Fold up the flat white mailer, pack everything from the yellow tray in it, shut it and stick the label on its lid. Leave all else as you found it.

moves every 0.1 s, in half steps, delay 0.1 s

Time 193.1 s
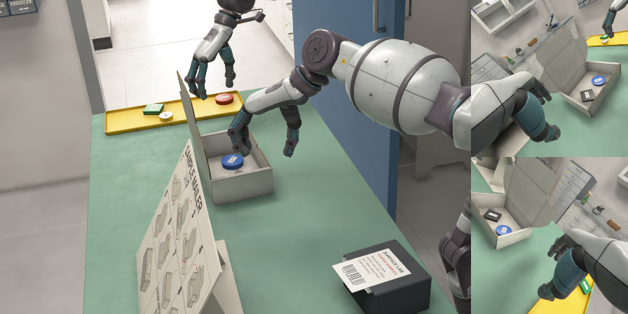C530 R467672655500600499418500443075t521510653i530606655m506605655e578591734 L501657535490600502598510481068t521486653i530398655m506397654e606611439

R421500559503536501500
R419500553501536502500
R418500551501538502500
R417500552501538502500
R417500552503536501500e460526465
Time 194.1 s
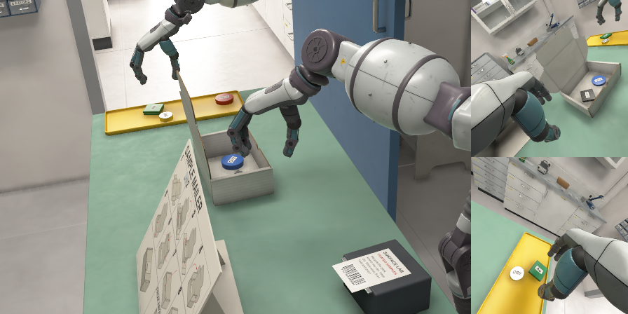C530 R423674686501600499400501502075t521510653i530606655m506605655e557607715 L501657535490600502598510481068t521486653i530398655m506397654e606611439

hold
hold
R501498497
R499506494i500499500
R498536476
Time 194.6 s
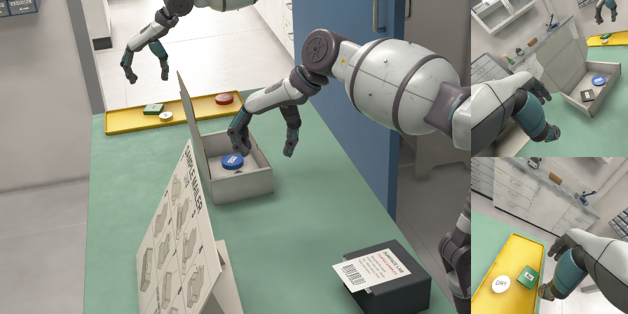C530 R419675689500600500400500505075t521510653i530606655m506605655e556608713 L501657535490600502598510481068t521486653i530398655m506398654e606611439

R498568460
R497586463500498500500
R496582477500498500500e489530472
R501564490
R501538497
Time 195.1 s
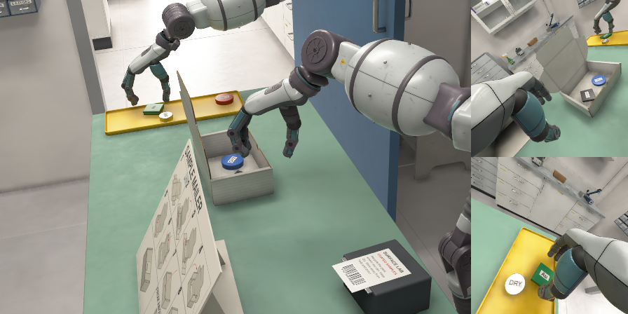C530 R418693681500600500400500504075t521510653i530605655m506605655e553616706 L501657535490600502598510481068t521486653i530398655m506397654e606611439

R503518501
hold
R500502500
Rt500502500i500499500m500498500
Rt500505500i500495500m500495500
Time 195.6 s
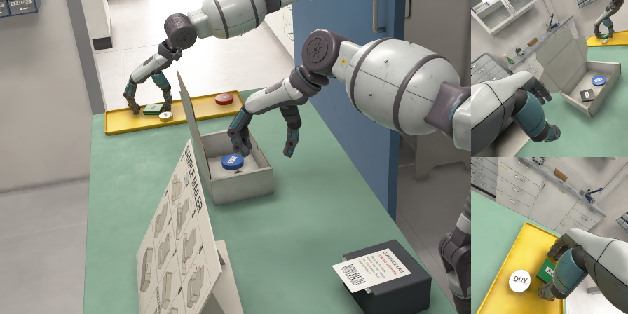C530 R419697681500600500400500504075t521510653i530605655m506605655e554617706 L501657535490600502598510481068t521486653i530398655m506397654e606611439

Rt500509500i500492500m500491500
Rt500510500i500490500m500489500
Rt500511500i500489500m500488500
Rt500510500i500489500m500489500
Rt500498500i500499500m500497500
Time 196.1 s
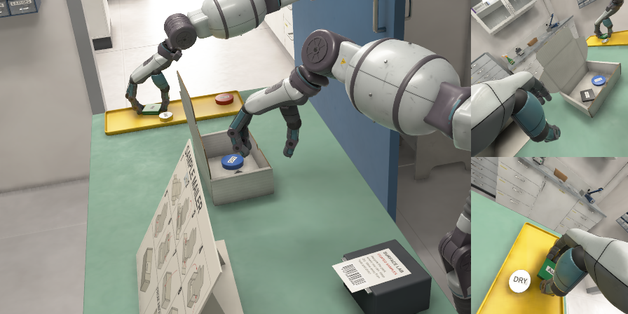C530 R418697681500600500400500504051t521521654i530593655m506591655e554617706 L501657535490600502598510481068t521486653i530398655m506398654e606611439

Rt501502499i499498499m500502499
Rt501507499i499496499m500502499
Rt501509499i500495499m500499499
hold
Rt501510499i500492499m500496500
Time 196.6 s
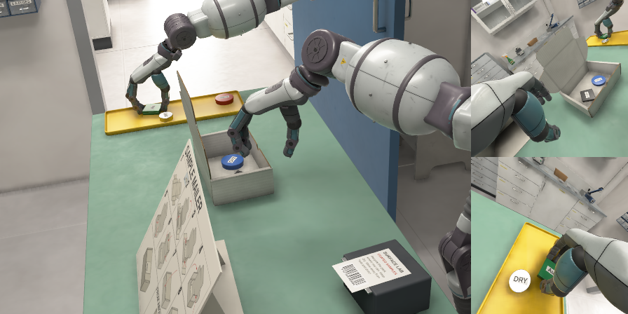C530 R419697681500600500400500504050t521521653i530592655m505591654e553617706 L501657535490600502598510481068t521486653i530398655m506397654e606611439

hold
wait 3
R500480500
R503456498
R523430487500496500500
R547420473500490500500
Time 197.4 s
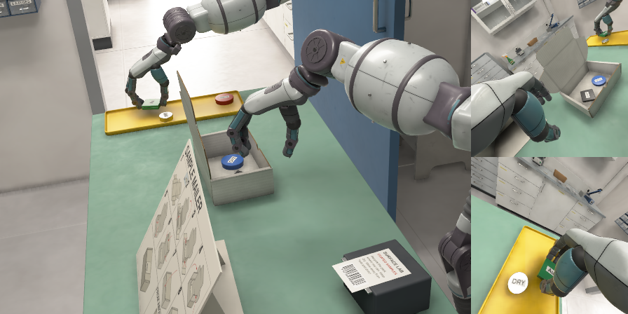C530 R420688680500600500400500503050t521521653i530592655m505591655e555613710 L501657535490600502598510481068t521486653i530398655m506397654e606611439

R564420466500484500500
R571430460499480498500
R581452452499472498500
R586472449499466498500e544454549
R589488450499464498500
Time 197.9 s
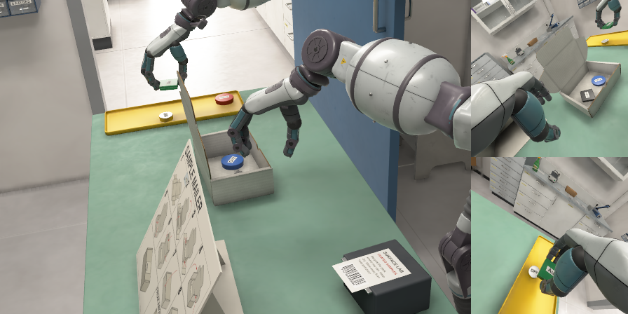C530 R440673669499600501402499482050t521521653i530592655m505591655e567602725 L501657535490600502598510481068t521486653i530398655m506397654e606611439

R587494451498462497500
R589502450498462497500
R585502447498462497500
R583502444498462497500
R578502435499462498500
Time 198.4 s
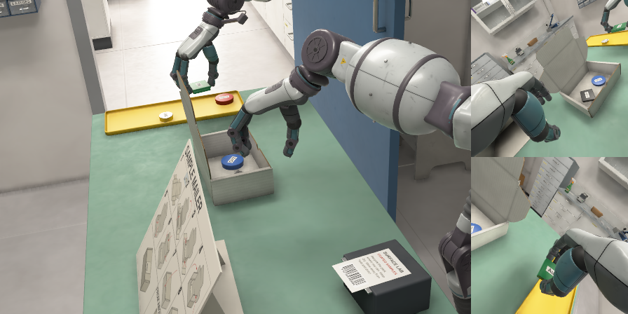C530 R463672654499600501414500449050t521521653i530592655m505591655e576593733 L501657535490600502598510481068t521486653i530398655m506397654e606611439

R568502422499464498500
R556500408498466497500
R537500399498470497500
R522502393499474498500e460540465
R516502390499478498500
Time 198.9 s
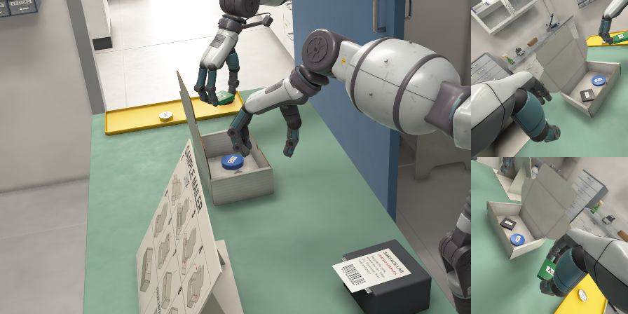C530 R477672630500600501432500426050t521521653i530592655m505591655e572599729 L501657535490600502598510481068t521486653i530398655m506397654e606611439

R513500389499480498500
R512500392497480499500
R513506394498482501500
R513510394500486500500
R512512399500490500500
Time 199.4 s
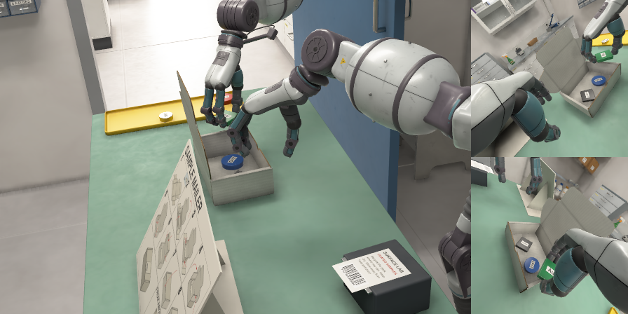C530 R480673600500600500446500416050t521521653i530592655m505591655e559612714 L501657535490600502598510481068t521486653i530398655m506397654e606611439

R506508437
R502502478
hold
hold
hold
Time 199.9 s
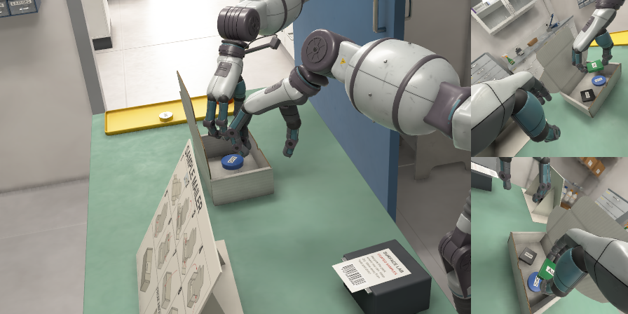C530 R481674592500600500448500415050t521521653i530592655m505591655e556616709 L501657535490600502598510481068t521486653i530398655m506397654e606611439

hold
R500530500
R500560500500498500500e504514495
R499574503
R498566504
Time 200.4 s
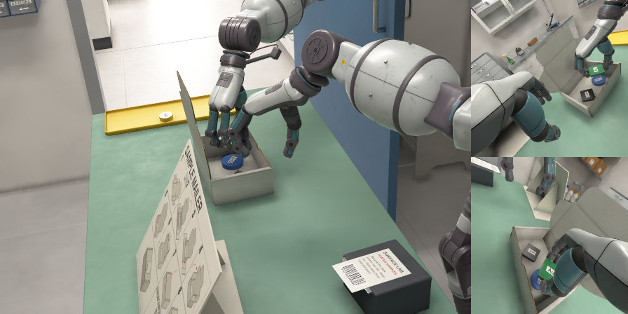C530 R481684593500600500448500414050t521521653i530592655m505591655e557619708 L501657535490600502598510481068t521486653i530398655m506397654e606611439

R501558502
R499540498t501507499i500495499m500498499
R500520500t500503500i500498500m500499500
Rt500499500i500501500m500501500
R500500500
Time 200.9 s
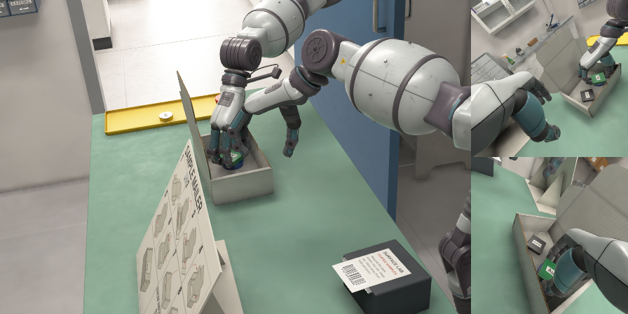C530 R481694593500600500448500414052t521520653i530593655m505591655e558622707 L501657535490600502598510481068t521486653i530398655m506397654e606611439

Rt500499500i500501500m500501500
Ri500501500m500501500
Rt500497500i500503500m500503500
Rt500494500i500506500m500508500
Rt500495500m500508500
Rt501499500
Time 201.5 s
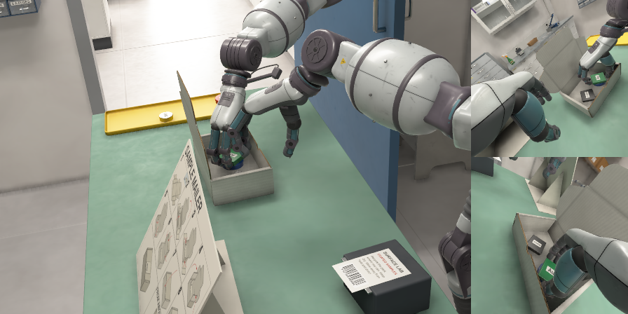C530 R481694593500600500448500414062t521515653i530598655m505597655e558622707 L501657535490600502598510481068t521486653i530398655m506398654e606611439

hold
hold
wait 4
R500470500
R500440500
R500424500
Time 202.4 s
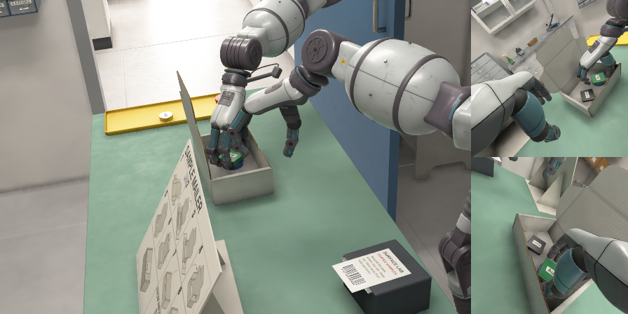C530 R481689593500600500448500414065t522515653i530600655m505601655e557620708 L501657535490600502598510481068t521486653i530398655m506397654e606611439

R502428508t500501500m500499500
R497438543502502499500
R491456581500504500500
R489476603499508498500
R489486607499510498500e542446559
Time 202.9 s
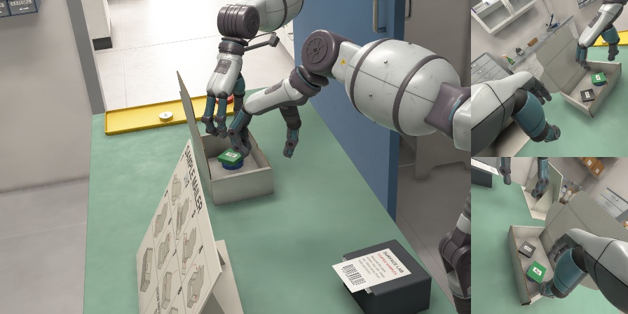C530 R479673604499600500446500416064t522516653i530600655m505600655e563610718 L501657535490600502598510481068t521486653i530398655m506397654e606611439

R488492608500512500500e542444554
R485498607500514500500
R478500602502516499500
R467500599502518499500
R451500592500520500500
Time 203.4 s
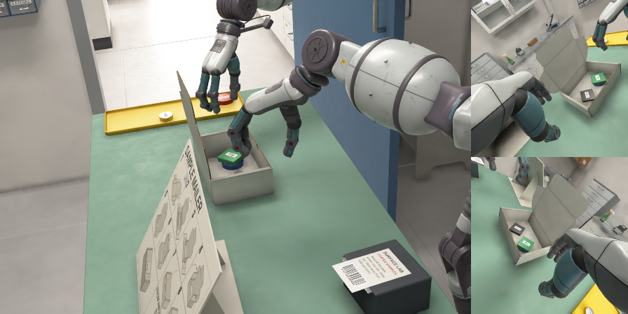C530 R475672633500600500436500423064t522516653i530600655m505600655e573597730 L501657535490600502598510481068t521486653i530398655m506398654e606611439

R435502585500522500500
R421500572500524500500
R414500563500526500500
R411500557500526500500
R411502557503526501500e468518472
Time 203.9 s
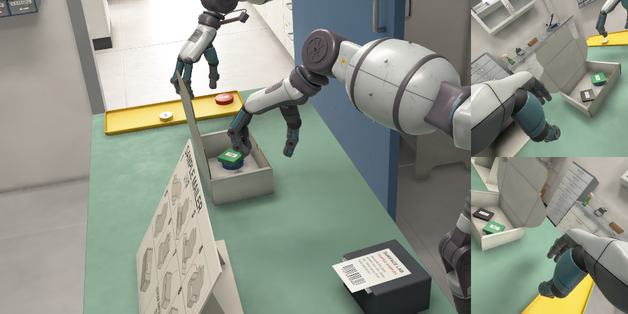C530 R456672654501600499421500439064t522516653i530600655m505600655e570600727 L501657535490600502598510481068t521486653i530398655m506397654e606611439

R409504558503524501500
R409506558501522502500
R411516557502518503500
R417518552502512503500
R449512531503506501500
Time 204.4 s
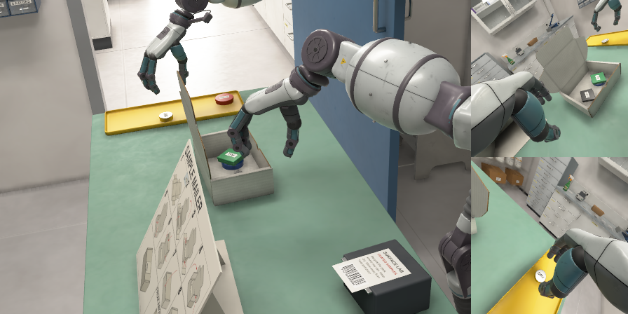C530 R432674670501600499410500456064t522516653i530600655m505600655e559607716 L501657535490600502598510481068t521486653i530398655m506397654e606611439

R483504510
hold
hold
R500500500501500502500
R499502498
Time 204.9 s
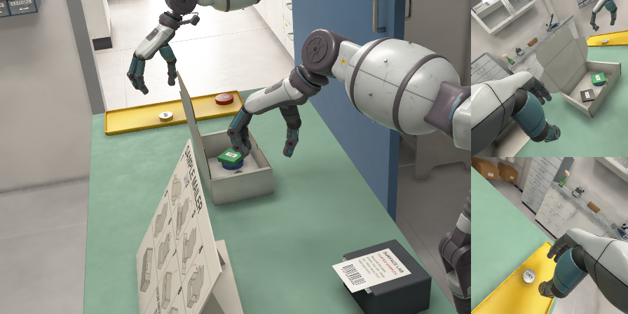C530 R427675673500600500410500457064t522516653i530600655m505600655e558607715 L501657535490600502598510481068t521486653i530398655m506397654e606611439

R501520490
R509552474
R514578467
R511586475e499528487
R505574488
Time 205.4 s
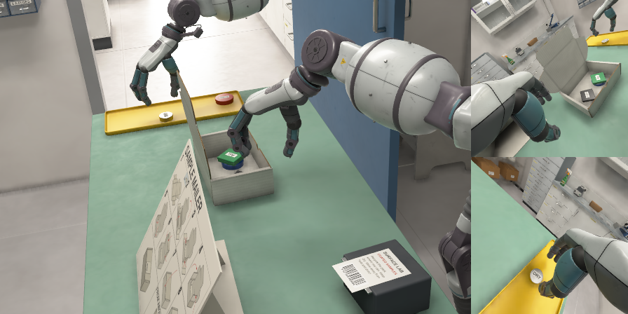C530 R429687668501600500410501457064t522516653i530600655m505600655e558613712 L501657535490600502598510481068t521486653i530398655m506398654e606611439

R501552497
R500526500
R502508499
hold
R500502500
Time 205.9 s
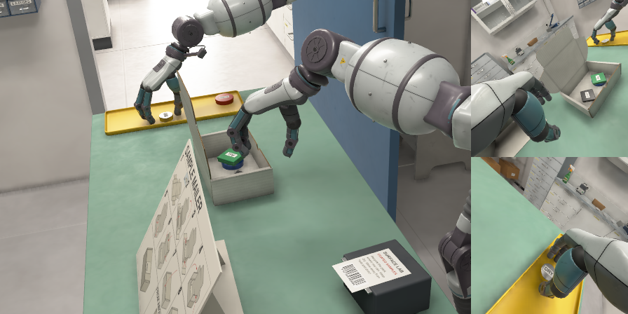C530 R430697667500600500410500457064t522516653i530600655m505600655e558615711 L501657535490600502598510481068t521486653i530398655m506397654e606611439

Rt500503500i500496500m500496500
Rt500507500i500493500m500493500
Rt500510500i500490500m500490500
Rt500511500i500490500m500490500
Rt500511500i500489500m500489500
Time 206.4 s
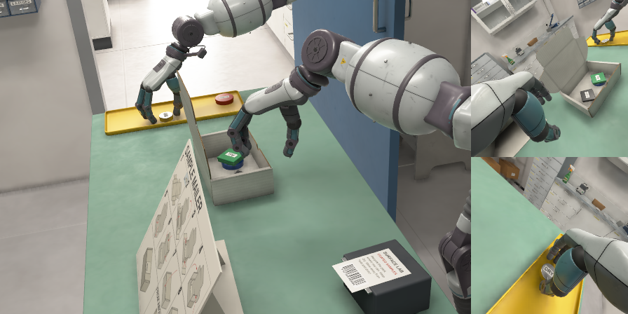C530 R430697667500600500410500457048t522523653i530591655m505591655e557615711 L501657535490600502598510481068t521486653i530398655m506397654e606611439

Rt500510500i500489500m500489500
Rt500511500i500494500m500495500
Rt500501499i500498499m500500499
Rt500505498i500496498m501499499
Rt501508498i499493498m501497499
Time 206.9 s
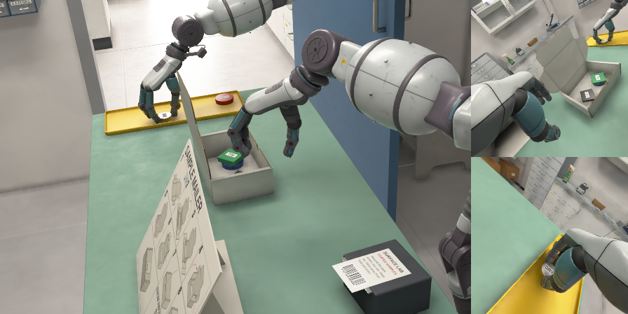C530 R430697667500600500410500457035t521529654i530584655m505583655e557615711 L501657535490600502598510481068t521486653i530398655m506397654e606611439

Rt501510498
hold
Rt501511498i500493499
Rt501510498m500497499
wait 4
R500480500
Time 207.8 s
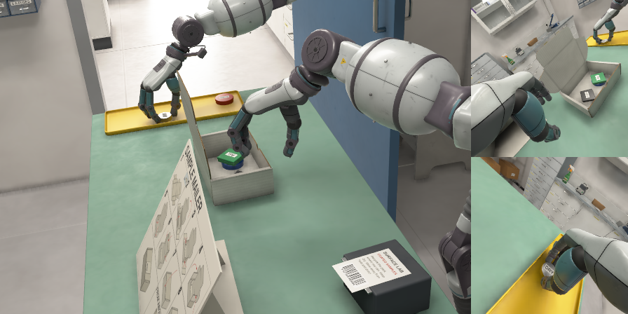C530 R430697667500600500410500457033t521529653i530583655m506582654e558615711 L501657535490600502598510481068t521486653i530398655m506397654e606611439

R503456498
R523430487500498500500
R548420475500496500500
R564420466500494500500
R573430459499490498500
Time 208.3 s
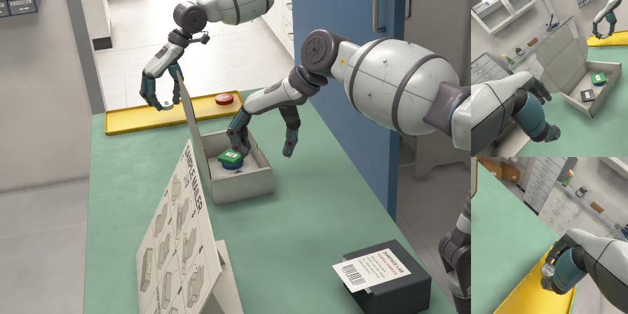C530 R436681663499600501410500456033t521529653i530583655m506582655e563607720 L501657535490600502598510481068t521486653i530398655m506397654e606611439

R581452452499486498500
R588472448499484498500
R593488445499480498500e533462534
R595494444499478498500
R588498436498480497500
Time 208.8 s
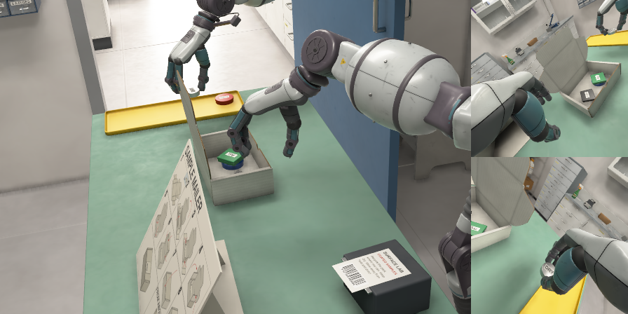C530 R459672650499600501418500443033t521529653i530583655m506582655e573596730 L501657535490600502598510481068t521486653i530398655m506397654e606611439

R580502427498480497500
R564502413499482498500
R546502403499484498500
R528502395499486498500
R517500392499488498500
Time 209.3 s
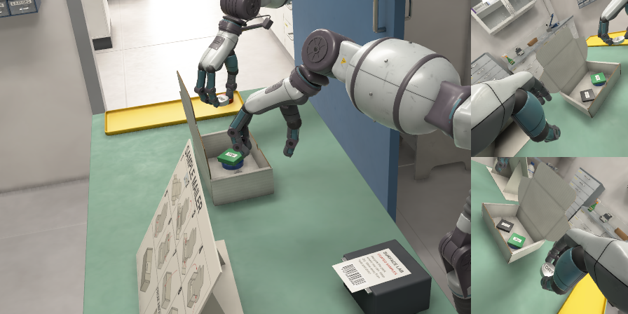C530 R477672628499600501428500430033t521529653i530583655m506582655e570601727 L501657535490600502598510481068t521486653i530398655m506397654e606611439

R511502390499490498500
R511504390499492498500e451548443
R511510393500494500500e452546440
R510512400500496500500e458544441
R506510437
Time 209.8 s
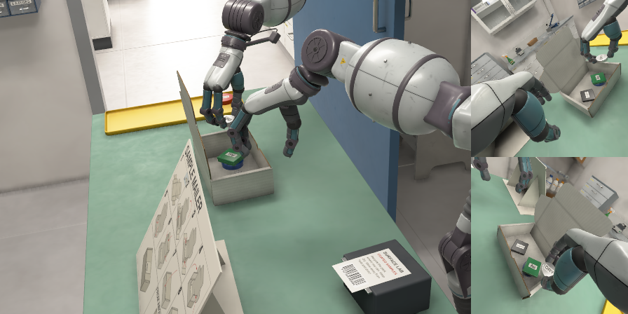C530 R480673598500600500434501425033t521529653i530583655m506582655e558614711 L501657535490600502598510481068t521486653i530398655m506397654e606611439

R502502478498498501500
hold
hold
hold
hold
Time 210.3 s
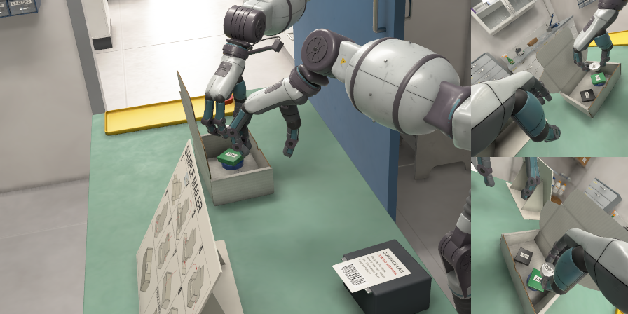C530 R480674593500600500435500424033t521529653i530583655m506582655e557616710 L501657535490600502598510481068t521486653i530398655m506397654e606611439

R499524498
R500546500
R501558502
R499552503
R500546500
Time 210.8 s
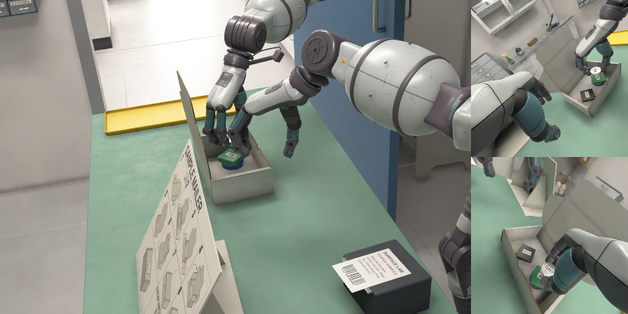C530 R480684593500600500435500424033t521529653i530583655m506582655e558620709 L501657535490600502598510481068t521486653i530398655m506397654e606611439

R499538498t501508499i500495498m500498499
R500524500t500503500i500498500m500499500
Rt500499500i500501500m500501500
hold
Rt500499500i500501500m500501500
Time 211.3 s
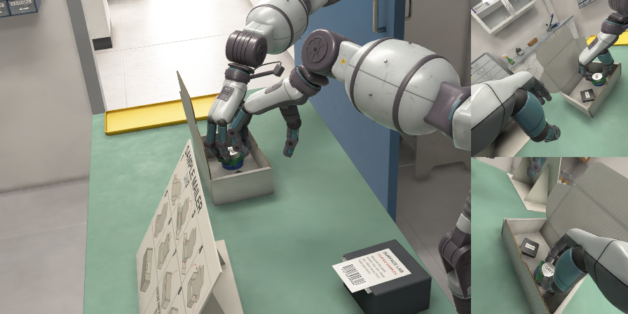C530 R480690593500600500435500424036t521527653i530584655m506583655e558622708 L501657535490600502598510481068t521486653i530398655m506397654e606611439

Ri500501500m500501500
Rt500497500i500503500m500504500
Rt500493500i500509500m500510500
Rt500492500i500510500m500515500
Rt500496500i500506500m500513500
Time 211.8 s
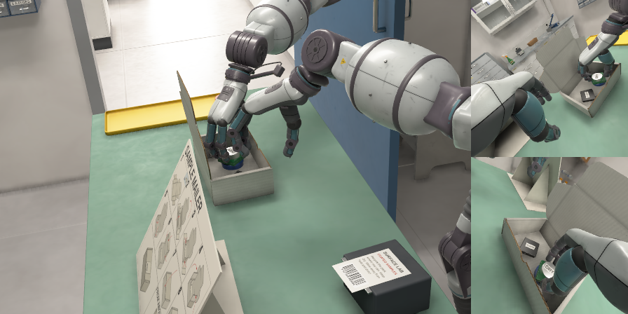C530 R480690593500600500435500424052t521521653i530593655m506593654e558622708 L501657535490600502598510481068t521486653i530398655m506397654e606611439

Rt501500500m500504500
Rt500502500m500498500
Rt500501500
Rm500498500
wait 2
R500470500
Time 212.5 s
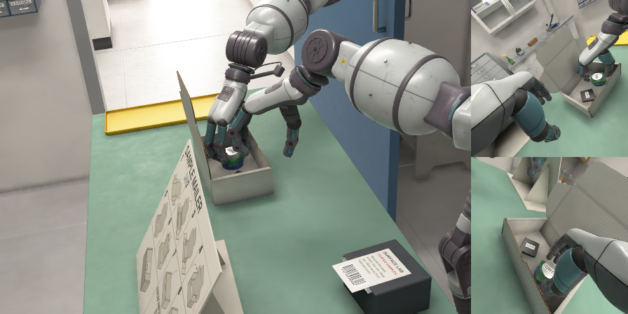C530 R480690593500600500435500424054t521521653i530595655m506595654e558622708 L501657535490600502598510481068t521486653i530398655m506397654e606611439

R500444500
R500436500
R503450505t500499500i499501499m500501500
R501458538502498499500t500495500i499505499m500505500
R499466576500494500500t500492500i500508500m500508500
